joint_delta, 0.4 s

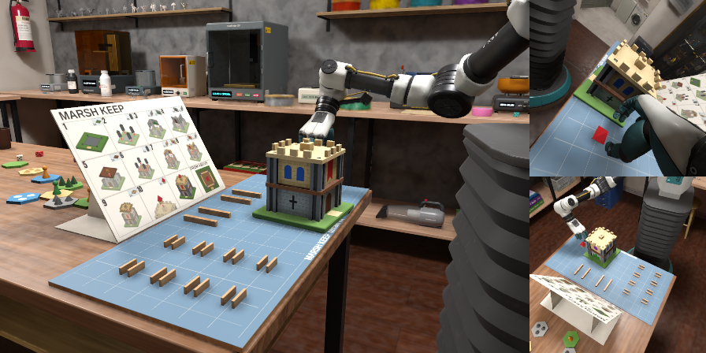R joints 23 50 74 83 -95 -80, 427 -471 99, 0 0 -100, 29 96 0, 45, tips 15 17 124, 24 77 126, 7 77 125, -10 40 66, -22 39 59. Torso joints 347. Base. Camera 298 583 357, 25 -93 -27, -97 -26 0

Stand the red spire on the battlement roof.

R510474454474503464499t500499500i500500500m500500500r500500500l500500500 B500500500
